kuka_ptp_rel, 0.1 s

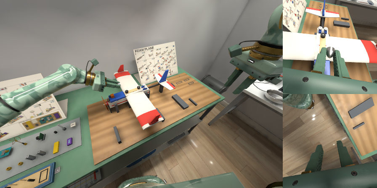R joints 111 81 -80 119 159 -141 5, 367 -398 320, 0 1 -100, 100 0 0, 32. L joints 77 41 -74 88 132 -54 -38, 565 59 222, 15 -85 -51, -98 -17 0, 17. Torso joints 326. Base. Head -8 46. Camera 152 -18 562, 68 -9 -72, -14 -99 -1

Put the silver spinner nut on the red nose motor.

R: PTP_REL {A1 -0.37, A2 0.44, A3 0.11, A4 -0.34, A5 -0.44, A6 0.27, A7 -1.02}
L: PTP_REL {A1 0.28, A2 -0.39, A3 -0.29, A4 -0.05, A5 -0.45, A6 0.20, A7 0.47}
L: GRIP(0.0)
SET_base({forward -4.7, left 16.6, turn_left 2.41})
